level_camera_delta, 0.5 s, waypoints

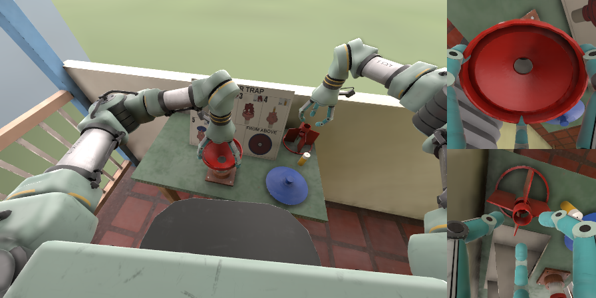R 370 435 493, 0 100 0, -46 0 -89, 51, tips 0 -34 147, 29 17 146, -29 16 146. L -10 449 330, -1 100 -4, 25 5 97, 142, tips 0 80 146, 66 -37 147, -70 -40 146. Base. Camera 1397, 0 79 61, 100 0 0

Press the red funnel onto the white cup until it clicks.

R500500500500500500501t500499499i500500500m500500500 L500502500500500500501t500504499i504498500m497498500 B500500500
